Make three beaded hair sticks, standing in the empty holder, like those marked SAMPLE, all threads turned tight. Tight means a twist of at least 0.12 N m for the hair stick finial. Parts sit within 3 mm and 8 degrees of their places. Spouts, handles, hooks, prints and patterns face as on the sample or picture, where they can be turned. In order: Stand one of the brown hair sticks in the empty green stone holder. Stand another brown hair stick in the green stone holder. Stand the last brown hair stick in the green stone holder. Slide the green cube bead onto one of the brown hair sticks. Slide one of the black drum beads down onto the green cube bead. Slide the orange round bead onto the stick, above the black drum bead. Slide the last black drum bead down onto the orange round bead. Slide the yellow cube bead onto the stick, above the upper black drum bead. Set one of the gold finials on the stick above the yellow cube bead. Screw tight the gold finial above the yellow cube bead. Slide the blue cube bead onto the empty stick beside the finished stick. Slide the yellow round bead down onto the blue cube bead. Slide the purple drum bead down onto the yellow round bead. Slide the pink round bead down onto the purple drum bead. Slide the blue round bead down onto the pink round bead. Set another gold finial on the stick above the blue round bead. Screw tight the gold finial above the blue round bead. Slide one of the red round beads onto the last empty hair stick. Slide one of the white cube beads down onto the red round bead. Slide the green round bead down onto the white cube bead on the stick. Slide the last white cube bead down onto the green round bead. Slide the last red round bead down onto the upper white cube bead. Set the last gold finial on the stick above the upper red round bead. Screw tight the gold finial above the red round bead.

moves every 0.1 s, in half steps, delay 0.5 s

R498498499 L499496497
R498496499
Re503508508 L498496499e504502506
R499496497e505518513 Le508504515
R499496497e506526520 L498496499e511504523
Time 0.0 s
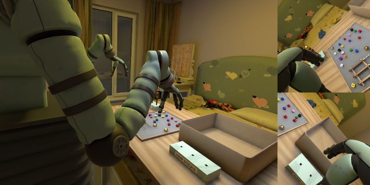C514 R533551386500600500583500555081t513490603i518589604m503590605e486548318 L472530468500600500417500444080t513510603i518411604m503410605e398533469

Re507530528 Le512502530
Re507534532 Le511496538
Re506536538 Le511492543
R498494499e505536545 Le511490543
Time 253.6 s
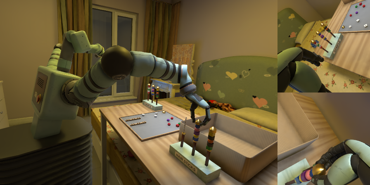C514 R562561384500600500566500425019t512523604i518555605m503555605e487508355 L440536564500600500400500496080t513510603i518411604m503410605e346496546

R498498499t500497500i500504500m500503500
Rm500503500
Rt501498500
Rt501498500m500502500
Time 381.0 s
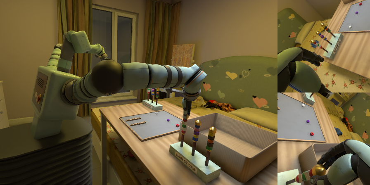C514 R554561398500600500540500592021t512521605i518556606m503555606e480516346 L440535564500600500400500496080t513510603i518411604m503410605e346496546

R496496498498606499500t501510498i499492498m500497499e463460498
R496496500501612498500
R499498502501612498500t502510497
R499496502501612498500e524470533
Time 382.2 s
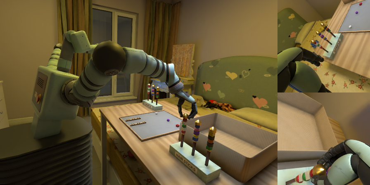C514 R554561398500600500591500459019t512523604i518555605m503554605e481505354 L440536564500600500400500496080t513510603i518411604m503410605e346496546

Rt500498500i500502500m500502500
Rt500497500i500503500m500504500
Rt501497500i500504500m500504500
hold
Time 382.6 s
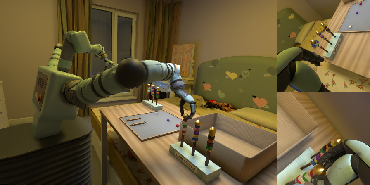C514 R554561398501600500555499416020t511522604i518555605m503555605e494515359 L441536564500600500400500496080t513510603i518411604m503410605e346496546

Rm500502500
hold
hold
R496496498500494500500
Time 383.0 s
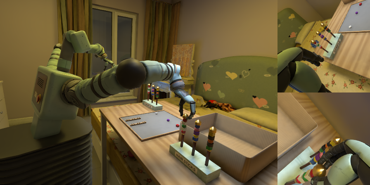C514 R554561398501600500555500416025t511520604i518558606m503558605e494515359 L440535564500600500400500496080t513510603i518411604m503410605e346496546

R496496498502462501500
R496496498502426501500
R496494498500408500500
R496494498500404500500e438478466
R497496496502404501500
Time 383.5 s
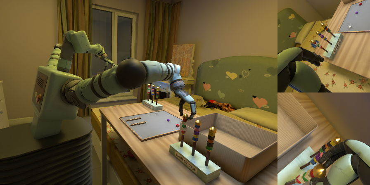C514 R554561398500600500555500416030t512518604i518561606m503561605e494515359 L440535564500600500400500496080t513510603i518411604m503410605e346496546

R499498497502404501500
R498496499503406499500
R498496499503406499500
R498496499500406500500
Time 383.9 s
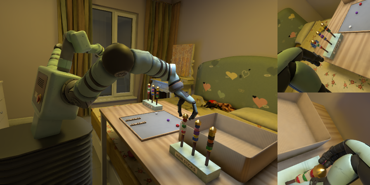C514 R554561398500600500587500450030t512518604i518561606m503561605e483504355 L440535564500600500400500496080t513510603i518411604m503410605e346496546

R498496499500404500500
R498496499501404498500
R497496501501410498500t500502500i500496500m500498500
R496496503501444498500t500505500i500494500m500495500
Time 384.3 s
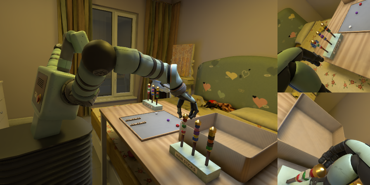C514 R554561398499600500598501520030t512518604i518561606m503561605e473505348 L440536564500600500400500496080t513510603i518411604m503410605e346496546

Ri500494500
Rt500504500i500494500m500495500
Rt500499500i500499499m500495500
R498496499500500500500t501502500i500497499m501500500
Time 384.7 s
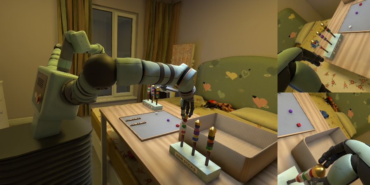C514 R554561398499600500560500580030t512518604i518561606m503561605e477514345 L440535564500600500400500496080t513510603i518411604m503410605e346496546

Rt501507498i500495498m500500499
Rt501512497i499493498m500499499
R497496501500506500500
R496496498497540501500i499492498
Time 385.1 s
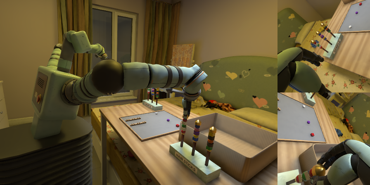C514 R554561398500600501539499592022t512521604i518556606m503556605e480516346 L440535564500600500400500496080t513510603i518411604m503410605e346496546

R496496498497576501500e468480489
R497496501500592500500i500492498
R497496501501594498500t503510498
R498496499501594498500
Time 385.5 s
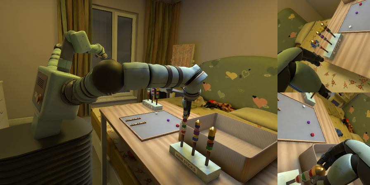C514 R554561398500600501539499592020t512522604i518555605m503555604e480516346 L440536564500600500400500496080t513510603i518411604m503410605e346496546

R500496500500594500500e509464528
R500496500500596500500
R500496500499596497500
R498496499499596497500
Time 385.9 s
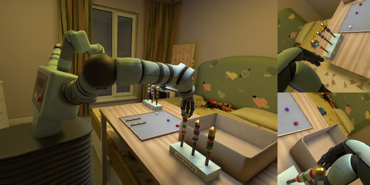C514 R554561398499600500577501564019t511523604i518554605m503554605e474512345 L440535564500600500400500496080t513510603i518411604m503410605e346496546

R499496497501596498500e565528531
R499496497501590498500
R496498498500584500500t502509498i499493498m500498499
R496498498500558500500t501504499i500497499m500499499
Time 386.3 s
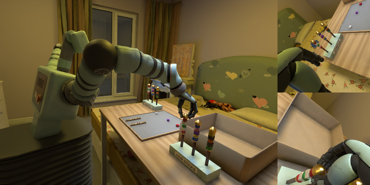C514 R554561398499600500600501497019t512523604i518554605m503554605e475503351 L440536564500600500400500496080t513510603i518411604m503410605e346496546

R497496496500524500500t500499500i500501500m500501500
R495496496t500499500
Rt500498500i500502500m500502500
Rt500498500i500502500m500503500
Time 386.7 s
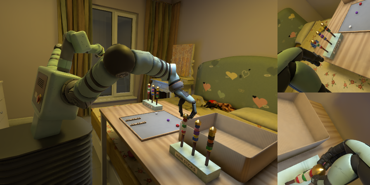C514 R554561398500600500574500433019t512523604i518555605m503554605e487507357 L440536564500600500400500496080t513510603i518411604m503410605e346496547

Rt500496500i500504500m500504500
Rt501497500i500504500m500504500
Rm500503501
hold
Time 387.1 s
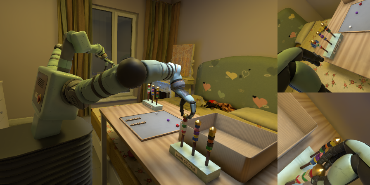C514 R554561398500600500554500416022t512521604i518556605m503555605e494514359 L440535564500600500400500496080t513510603i518411604m503410605e346496546

hold
hold
R496498498500462500500e469464490
R496498498502424501500
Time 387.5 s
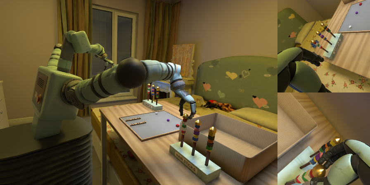C514 R554561398500600500554500416028t512518604i518560605m503559605e494515359 L440536564500600500400500496080t513510603i518411604m503410605e346496546

R495494496503408499500
R495494496501406498500e438478464
R497496496500404500500
R498498499502404501500
R498498499502406501500
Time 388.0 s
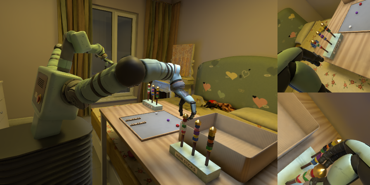C514 R554562398500600500563500423031t512518604i518561605m503561605e491511359 L441536564500600500400500496080t513510603i518411604m503410605e346496546

R498496499503406499500
R498496499501406498500
R498496499500404500500
R498496499500404500500
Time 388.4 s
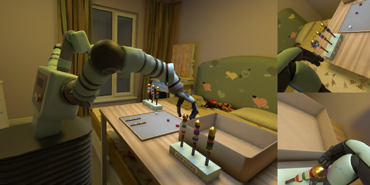C514 R554561398500600500598500483031t512518604i518561605m503561605e477503351 L440535564500600500400500496080t513510603i518411604m503410605e346496546

R499496502501408498500t500502500i500497500m500497500
R497496501501440498500t500505500i500495500m500495500
Ri500495500m500494500
R496496500500496500500t500504500i500495500m500494500
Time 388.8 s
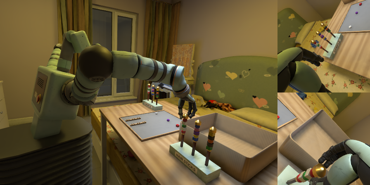C514 R554562398500600500586500551031t512518604i518561605m503561605e473509346 L440536564500600500400500496080t513510603i518411604m503410605e346496546

Rt500504500i500495500
Rt500502499i499498499m500499499
Rt501506499i499496499m500499499
Rt501511497i499494497m500498498
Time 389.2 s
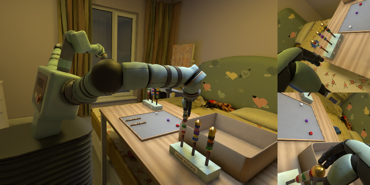C514 R554562398500600501540499592026t512519604i518558605m503559606e480516346 L441536564500600500400500496080t513510603i518411604m503410605e346496546

R497496501500506500500t501510498
R496496500498538499500t501511497i500492498m501497499e484496492
R496496498498574499500t501510498
R496496498500590500500
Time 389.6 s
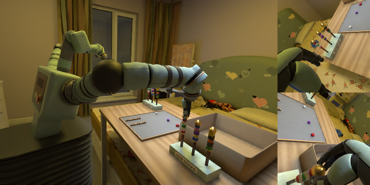C514 R554561398500600501538499592020t512522605i518555606m503554606e480516346 L440535564500600500400500496080t513510603i518411604m503410605e346496546

R498496499500594500500
R499496502500594500500e492456521
R499496502501594498500
R501496498501594498500
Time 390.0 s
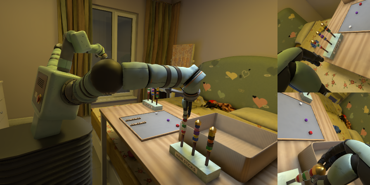C514 R554562398500600500550500587019t512523604i518555605m503554604e479516345 L441536564500600500400500496080t513510603i518411604m503410605e346496546

R499496497501596498500e538490531
R498496499501596498500
R498496499501596498500
R499496497500594500500
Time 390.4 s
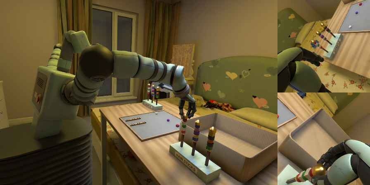C514 R554562398499600500594501534019t512523604i518555605m504554605e473507347 L440535564500600500400500496080t513510603i518411604m503410605e346496546

R497496496500590500500t503509498i499494499e581572525
R497498496500560500500t501504499i500497499m500499500
R497498496500522500500t500499500i500500499m500501500
Ri500501500
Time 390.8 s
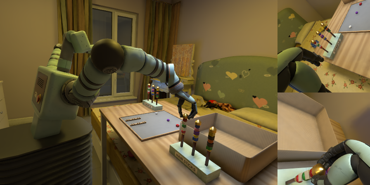C514 R554562398500600500593500464019t512523604i518555605m504554605e480503354 L440536564500600500400500496080t513510603i518411604m503410605e346496546

Rt500498500i500502500m500502500
Rt500498500i500503500m500503500
Rt500496500i500505500m500505500
Rt501497500i500504500m500505500
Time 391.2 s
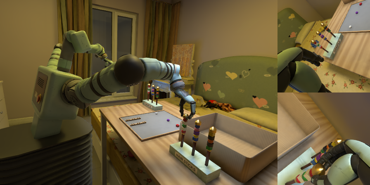C514 R554562398500600500556500417019t512523604i518555606m504554605e493513359 L441536564500600500400500496080t513510603i518411604m503410605e346496546

hold
hold
hold
hold
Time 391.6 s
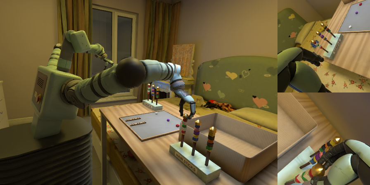C514 R554561398500600500554500416024t512520604i518557605m504556605e494514359 L440535564500600500400500496080t513510603i518411604m503410605e346496546

R498496499500456500500e468464489
R498496499500412500500
R495494497501394498500
R495494497501390498500
R498496499500386500500e446504461
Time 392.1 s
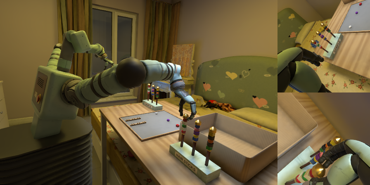C514 R554562398500600500554500416031t512518604i518561605m504561605e494514359 L440535564500600500400500496080t513510603i518411604m503410605e346496546

R501498498502386501500
R501496498502386501500
R499494497501386498500
R498496499503388499500
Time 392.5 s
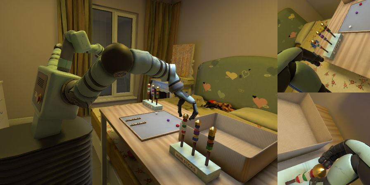C514 R554562398500600500589500455031t512518604i518561605m504561605e482504355 L440535564500600500400500496080t513510603i518411604m503410605e346496546

R497496501502390501500t500502500i499498500m500499500
R499494502501424498500t500506500i499495500m500495500
R499494502501468498500i500495500
Rt500505500i500495500m500495500
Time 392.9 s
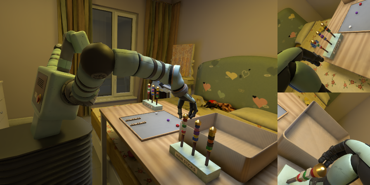C514 R554562398499600499592501539031t512518604i518561605m504561605e473507347 L440536564500600500400500496080t513510603i518411604m503410605e346496546

Rt500504500i500495500m500495500
Rt500503499i500497499m499500500
Rt501507498i500496498m500500499
Rt501511497i500494498m500499499
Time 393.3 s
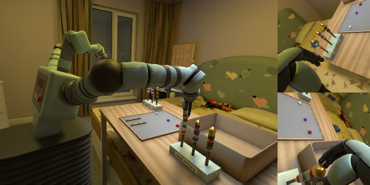C514 R554562398500600500542500591027t513519604i518559605m504559605e480516346 L441535564500600500400500496080t513510603i518411604m503410605e346496546

R497496501500504500500
R496498500500540500500i499492498m500497499
R496498498498586499500e463474489
R496496498498608499500
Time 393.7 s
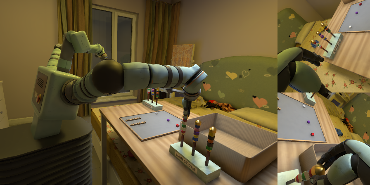C514 R554561398500600500539500592020t512522605i518556606m504555605e481516346 L440535564500600500400500496080t513510603i518411604m503410605e346496546

R498496499501610498500
R499496502501612498500
R499496502501612498500e523468535
R500496500501614498500
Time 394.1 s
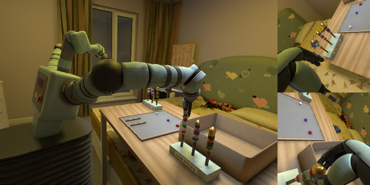C514 R554562398500600500551500586019t512524604i518556605m504555605e478515346 L441536564500600500400500496080t513510603i518411604m503410605e346496546

R499496497501614498500
R499496497499604497500t503510497
R497496496498594499500
R497496496500578500500t502506499i500495499m500498500
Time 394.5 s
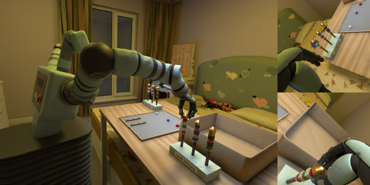C514 R554562398499600499598501520019t512524604i518556605m503555605e473504349 L440535564500600500400500496080t513510603i518411604m503410605e346496546

R497496496500544500500t500501500i500499500m500499500
Rt499499500i500501500m500501500
Rt500499500i500502500m500502500
Rt500498500i500502500m500503500
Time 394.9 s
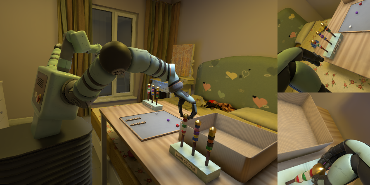C514 R554562398500600500581500441019t512524604i517556605m503555605e485505357 L440536564500600500400500496080t513510603i518411604m503410605e346496546

Rt500498500i500503500m500503500
Rt500497500i500503500m500504500
Rt501497500i500502500
hold
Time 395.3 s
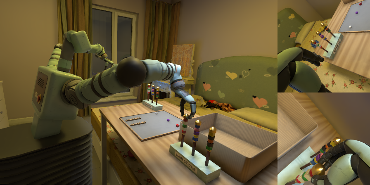C514 R554561398500600500554500416021t512522604i518557605m503555605e494514359 L441536564500600500400500496080t513510603i518411604m503410605e346496546

Rt501498500m500501500
Rm500501500
hold
hold
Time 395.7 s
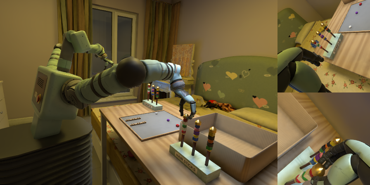C514 R554561398500600500554500416026t511520604i518560605m503558605e494514359 L440536564500600500400500496080t513510603i518411604m503410605e346496546

R496498498500460500500e468468487
R497498496502420501500
R495494496503402499500
R497494496503394499500
R499496497502388501500
R501496498500386500500e462520460
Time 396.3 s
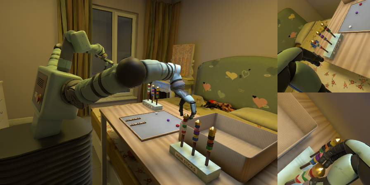C514 R554562398500600500558500419030t513518604i518561605m503561605e494514359 L440536564500600500400500496080t513510603i518411604m503410605e346496546

R501496498501386498500
R499496497503388499500
R498496499503386499500
R499496502501386498500i500499500
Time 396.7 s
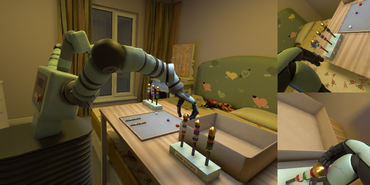C514 R554562398499600500598501481031t513518604i518561605m503561605e479503353 L440535564500600500400500496080t513510603i518411604m503410605e346496546

R499496502501416498500t500505500i500495500m500495500
R496496503501462498500
Ri500494500
Rt500504500i500495500m500495500
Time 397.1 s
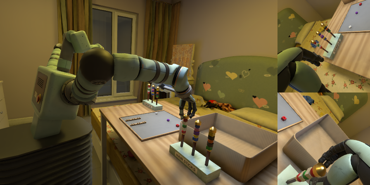C514 R554562398499600500579501562031t513518604i518561605m503561605e473510345 L440535564500600500400500496080t513510603i518411604m503410605e346496546

R496494498500500500500t500501500i500498500m501500500
Rt501505499i500497499m500500499
Rt501509498i500495498m500499499
Ri500494498
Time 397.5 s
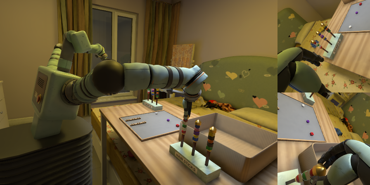C514 R554562398500600501540499592023t513521604i518557606m503557605e480516346 L441536564500600500400500496080t513510603i518411604m503410605e346496546

R498496499498530499500t501510498i499493498m500497500
R496498498497578501500
R495496497500606500500t501510497i499492498e461460497
R496496500501610498500m500497499
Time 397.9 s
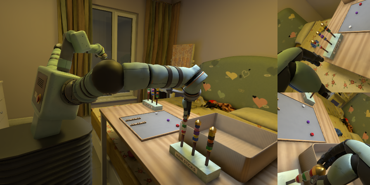C514 R554562398500600501539499592021t513522604i518555606m504555605e480516346 L440535564500600500400500496080t513510603i518411604m503410605e346496546

R497496501501612498500
R497496501500614500500
R499496502500614500500e542484538
R500496500501614498500
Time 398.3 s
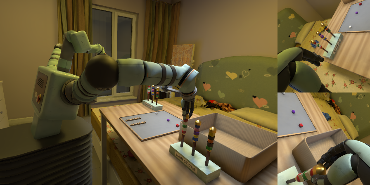C514 R554562398499600499571501570019t512523604i518555605m503555605e476513345 L440535564500600500400500496080t513510603i518411604m503410605e346496546

R499496497501608498500
R497496496501602498500
R497496496500584500500t501507499i500495499m500498500
R497496496499546502500t500502500i500499500m500499500
